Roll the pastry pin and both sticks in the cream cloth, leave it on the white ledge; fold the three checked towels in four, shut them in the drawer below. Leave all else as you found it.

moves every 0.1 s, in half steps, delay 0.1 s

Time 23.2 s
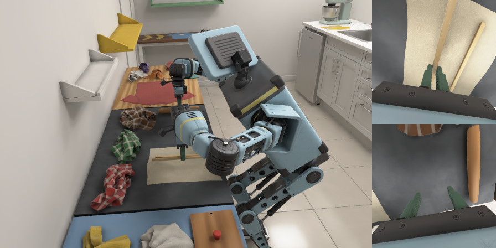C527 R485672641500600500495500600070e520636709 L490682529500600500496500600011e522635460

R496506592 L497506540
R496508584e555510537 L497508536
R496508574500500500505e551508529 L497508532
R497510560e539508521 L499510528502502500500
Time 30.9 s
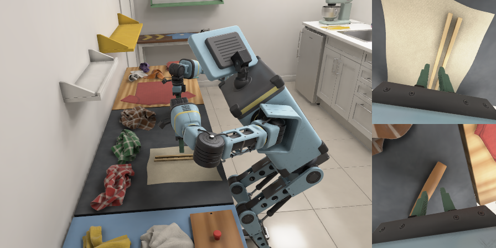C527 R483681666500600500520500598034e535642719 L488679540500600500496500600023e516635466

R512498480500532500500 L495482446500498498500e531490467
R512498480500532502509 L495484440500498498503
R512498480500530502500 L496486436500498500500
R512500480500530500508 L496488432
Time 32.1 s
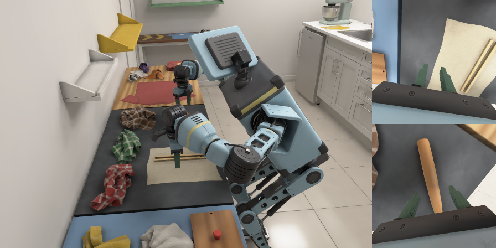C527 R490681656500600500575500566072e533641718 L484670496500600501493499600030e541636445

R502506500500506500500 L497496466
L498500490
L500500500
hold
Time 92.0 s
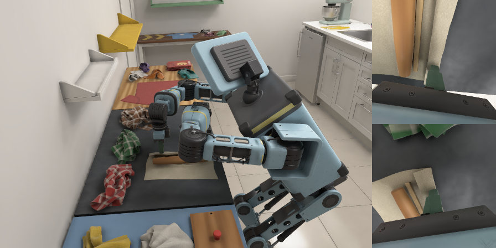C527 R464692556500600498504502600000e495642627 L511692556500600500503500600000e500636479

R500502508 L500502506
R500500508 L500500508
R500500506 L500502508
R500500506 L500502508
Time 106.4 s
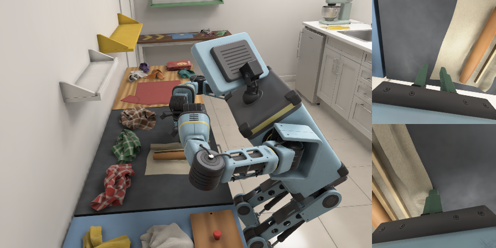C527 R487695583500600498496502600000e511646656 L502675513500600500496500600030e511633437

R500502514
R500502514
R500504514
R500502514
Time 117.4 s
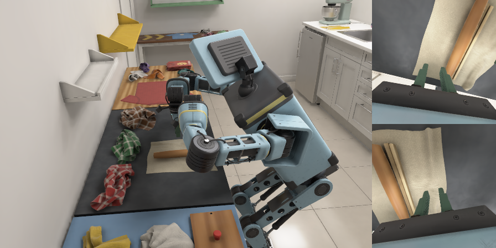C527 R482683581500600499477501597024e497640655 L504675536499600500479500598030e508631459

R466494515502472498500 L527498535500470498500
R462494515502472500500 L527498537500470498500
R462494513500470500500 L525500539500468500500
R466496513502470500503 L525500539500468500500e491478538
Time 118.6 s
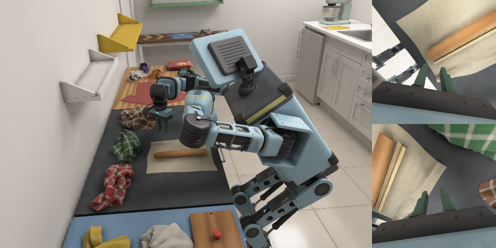C527 R463681586500600500419500558030e496641653 L516676560500600500419500559030e502623483

R482502502500470500500e498494494 L505508536500468500500e499488536
R484502502500470500500 L505508536500470500500e501484538
R486502502500468500500 L505508536500470500500
R486504502500468500500 L505510536502468500500
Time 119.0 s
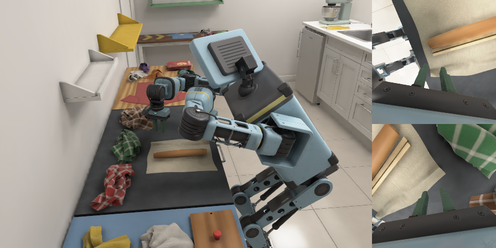C527 R459682587500600500407500537030e496641652 L517678568500600499407500537030e502620492

R486504500500468500500 L503510536502468500500
R490504498500468500500 L503512538500468500500
R492508498500468500500 L503520542500468500500
R492514498500470498500 L503524542500470500500
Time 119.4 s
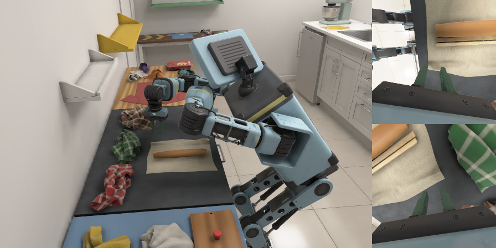C527 R456683586500600500400500510030e495642651 L518682578500600500400500510030e502620501

R494516498500470498500 L501524538500470500500
R496512498500470500500 L499522530502470500500
R498506498500482502500 L502512516502482500500
R498502498 L500504504
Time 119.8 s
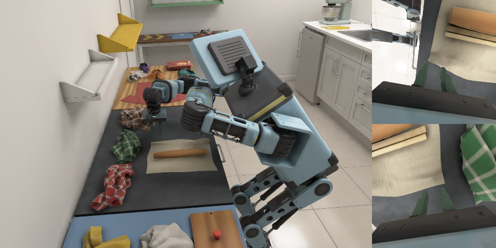C527 R456685586500600500400500493030e495643650 L518686583500600500400500493030e503622507

L500500500500500500500
L500500500
L498500500
R500502500502500498500 L492502502500504500500
R500506500 L484506504500508500500
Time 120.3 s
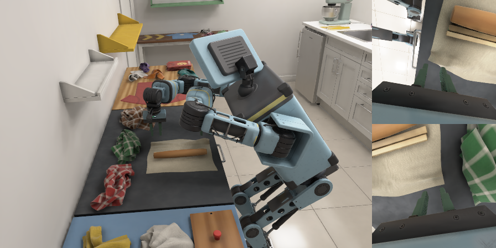C527 R455686586500600500400500493030e495643650 L517686584500600500400500495030e503622507

R498510498 L476510507500510500500
R498512500 L472512507500510500500
R500514500 L474512507500510500500
R500516498500498498500 L476514507500510500500
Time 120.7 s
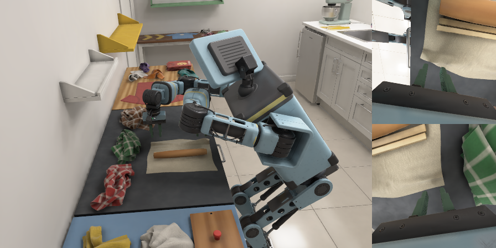C527 R455688586501600501400501493030e495645650 L512688585500600500400500502030e502625508

R500518498 L478518505500510500500
R500520500 L482522502500510502500
R500522500e500504502 L488524502500508502500
R500522500500500498500 L494522502500506500500
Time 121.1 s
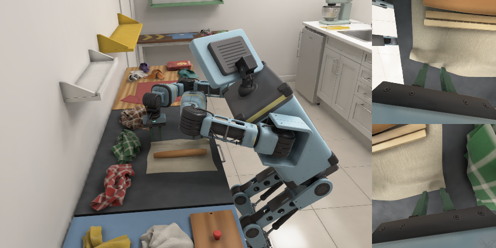C527 R455693585501600501400502492030e494646650 L508693586500600500400500509030e501628509

L496514500
R500502500
R500500500
hold
hold
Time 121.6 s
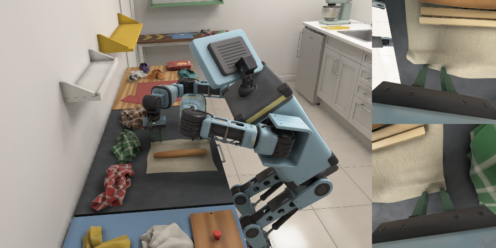C527 R455694585502600501400502492030e494647650 L507695586500600500401500510030e501630509

R500504500 L500502500
R500506500 L500506500
R500508500 L500508500
R500508500 L502508500
R502510500 L502508500
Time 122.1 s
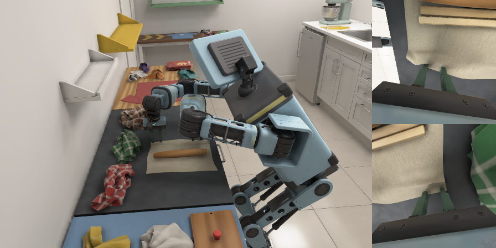C527 R455695585502600500400502492030e494647650 L507695586500600500401500510030e501630509

L500508500
hold
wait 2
R500510500500500498500
R500508500500500500500 L500508500500500498500
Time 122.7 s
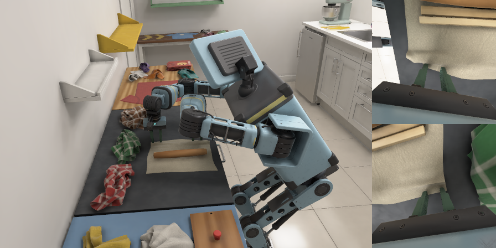C527 R455695585501600500400501493030e495648650 L507696586500600500401500510030e501630509

hold
L500506500
R500510502
hold
hold
R500508500
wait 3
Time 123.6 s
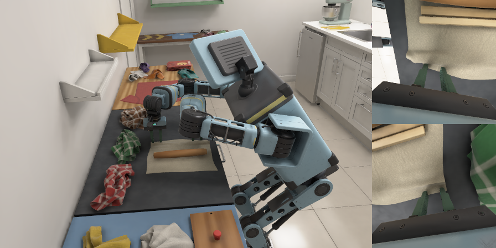C527 R455695585500600500400500493030e495648650 L507696586501600500401501510030e501630509

R500510502500500500500 L500508500
hold
R500508502502500500500
hold
hold
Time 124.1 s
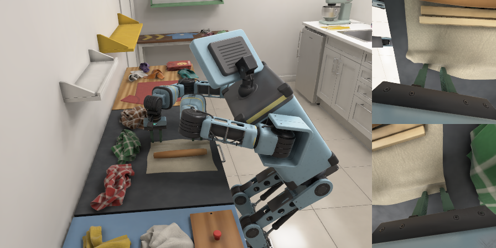C527 R455695585500600500400500493030e495648650 L507696586501600500401501510030e501630509

L500506500
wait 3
L500508500
R500510500
R500510500500500498500
hold
R500508502
hold
hold
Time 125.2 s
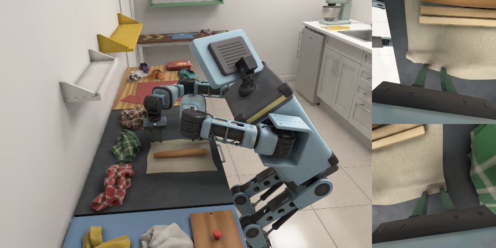C527 R455695585500600500400500493030e495648650 L507696586501600500401501510030e501630509

hold
L500506500
R500510502500500500500
L500508500
hold
R500508500
hold
R500508502502500500500
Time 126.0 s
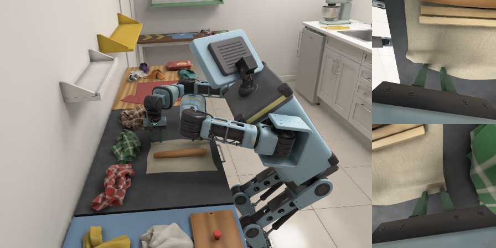C527 R455695585500600500400500493030e495648650 L507696586501600500401501510030e501630509

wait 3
R500510502
hold
hold
R500510502500500498495 L500508500500500500495
R502510502 L498508500
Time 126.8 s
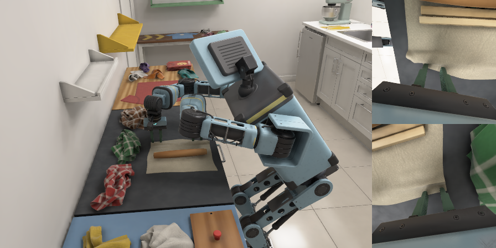C527 R455695585500600500400500493029e495648650 L507696586501600500401501510029e501630509

R504510502502500500490 L496508500500500498494
R504510502 L494508500500500498495
R504510502500500498496 L494508500500500500494
R504510502500500498500 L496510500500500500494
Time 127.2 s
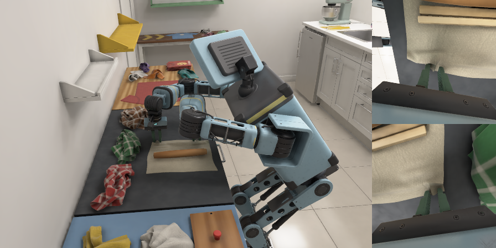C527 R456695585500600500400500493015e495648651 L507696586501600500401501510017e501631509

R504510502502500500495 L496508500500500500494
R506510502 L494508500
R504510502500500498497 L494510500500500500496
R504510502500500498500 L494510500
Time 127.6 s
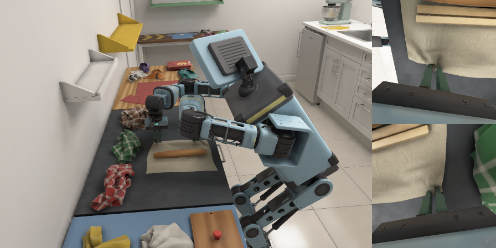C527 R457695585500600500400500493007e495648651 L506696586501600500401501510006e501631509

R504510502 L494508500500500500497
R504510502 L494508500
R504512502
R504510502 L496510500
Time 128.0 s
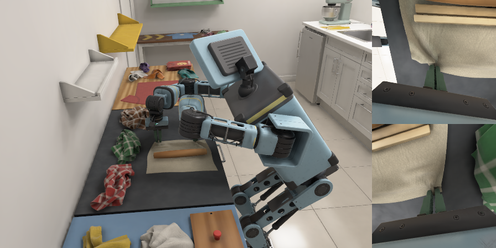C527 R457695585499600500400499493007e495648652 L505696586501600500401501510002e501631509

hold
hold
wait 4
R500498498 L498496496500498500500
R502486494502500498500 L498484494500494502500
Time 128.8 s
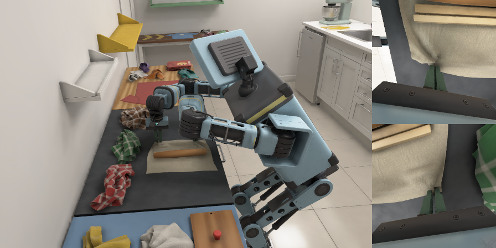C527 R458695585500600500400500493007e495648651 L505695586501600500400501510002e501631509

R502474488 L500474492500492502500
R502470486 L502470490500492502500
R500472484 L502472488500492500500
R500474480 L500474486500492500500
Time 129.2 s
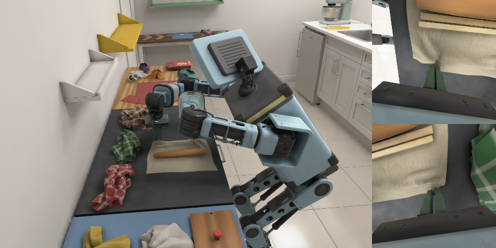C527 R458689582500600501400500493007e494645648 L505689584500600500400500503002e501627506

R501476478 L500476482500494500500
R503478476 L502478480500494500500
R503480476 L503480478500494500500
R501482476 L503482478500494500500
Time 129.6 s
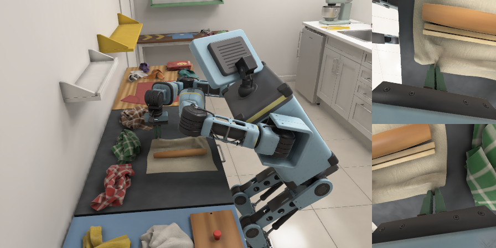C527 R458684577500600501400501493007e493643644 L505684580500600500400500499002e501624502

R501484474502500500500 L503484476502494500500
R503484472504500500500 L501484474504496500500
R503484468506500500500e495478464 L503484470504498500500
R503486464506500502500e497470464 L503486468504498500500
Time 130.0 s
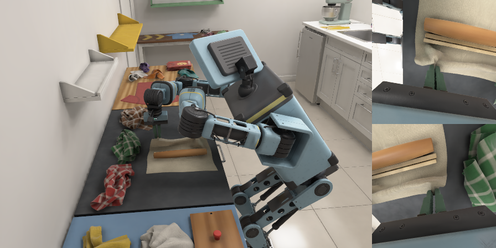C527 R459681571501600503400501493007e491639637 L506680574500600502400500495002e502622495

R503488466506500502500e497464460 L503488468506498500500
R503490470506500500500e499472464 L503490470506498500500
R503490476506500500500 L503492476506498500500
R500494484506500500500 L502494484504498500500
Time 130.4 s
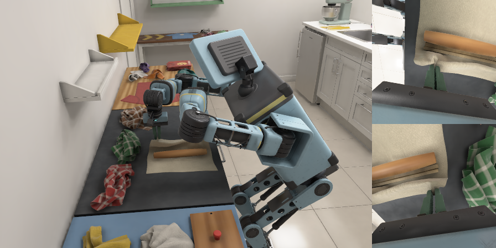C527 R459678564500600508400501493007e491634629 L506678567499600507400500494002e503622486

R500498492 L500498492502498498500
hold
R500500500 L500500500500500500500
hold
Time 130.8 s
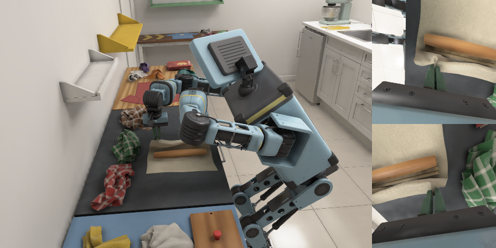C527 R459678563500600510400501493007e491633627 L506678566500600508400500493002e503622484

hold
hold
R500500490506500502500 L500500490506500500500
R500498480512500502500 L502500480514500502500
R503496468514500502500 L503500468516500502500
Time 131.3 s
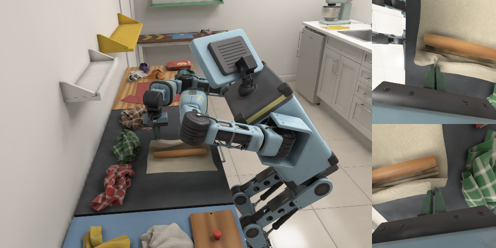C527 R459678561499599514400500493007e491632623 L507678564499599513400500493002e503623479

R503496466514500502500 L505498466516498500500
R501498472516500502500 L503498472516498500500
R501498478514500502500e515452448 L503498478514500502500
R500498488e513452470 L502500488
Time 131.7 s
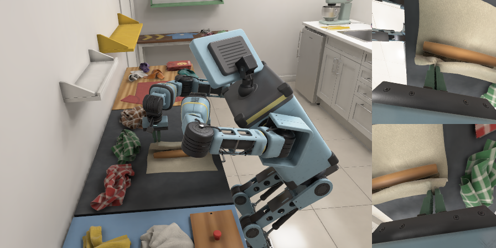C527 R460678555498597524400500492007e492627611 L507677558498597524400500492002e506627466

R500496498502502502500 L502500498502500500500
hold
L498500500
hold
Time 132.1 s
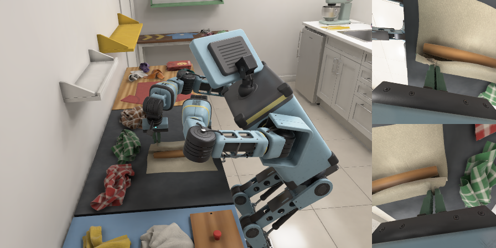C527 R460677554498597526400499493007e493625610 L507677558498597526400500493002e506627465

hold
hold
L500500498
hold
hold
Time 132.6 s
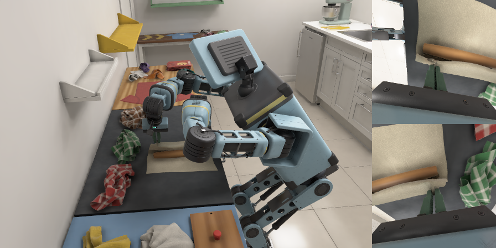C527 R460677554497597526400499493007e493625610 L507677557498597526400500493002e506627465

hold
hold
R500500502
R500500504 L500500504 B500502500
R500500508 L500500508 B500504500
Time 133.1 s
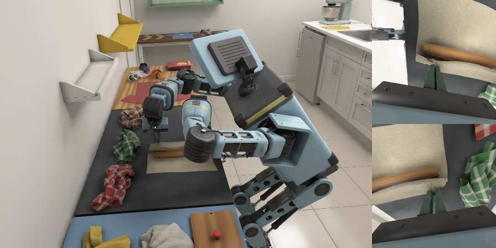C527 R460677554498597526400499493007e493625610 L507677557498597526400500493002e506627465

R498500510 L498500510e498492510 B500506500
R498500512 L498500514 B500507500
R500500516 L500500518 B500509500
R499500522500500498500 L497500522 B500510500
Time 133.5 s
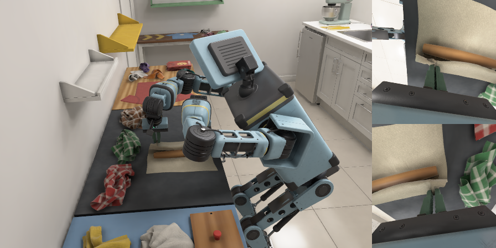C527 R460677554497597526400499493007e493625610 L507677557498597525400500493002e506626465

R497500524 L497500524 B500512500
R497502526 L497500526 B500513500
R497500526 L497500526502500500500 B500514500
R499500528 L499500528 B500514500
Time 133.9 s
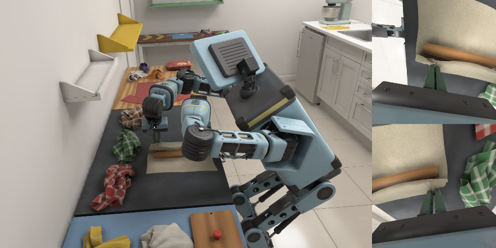C527 R460677554498597526400500493007e493625610 L507677557498597526400500493002e504626465

R499500530 L499498530 B500515500
R497500532 L497500532 B500516500
R497500532 L497500532 B500516500
R497500532 L497500530 B500516500
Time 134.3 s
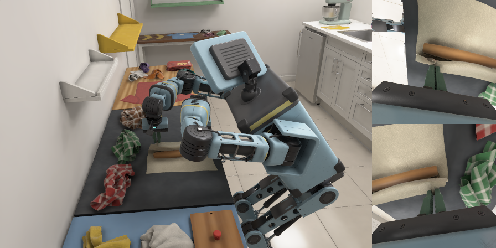C527 R460677554498597526400500493007e493625610 L507677557498597526400500493002e503626465

R497500532e503492526 L497500532 B500516500
R497500530 L497500530 B500515500
R497498528 L497500528 B500514500
R497500526 L497500528 B500513500
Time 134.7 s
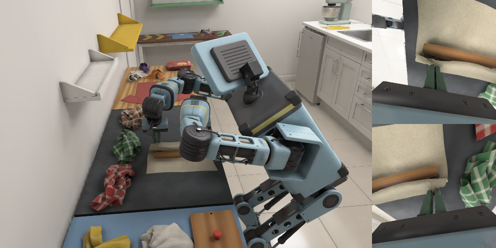C527 R460677554498597526400500493007e495624609 L507677557498597526400500493002e503626465

R497500524 L497500526 B500512500
R499500522 L497500522e501490524 B500511500
R500500520 L500500518e502490516 B500510500
R498498516 L500498516e500498514 B500508500
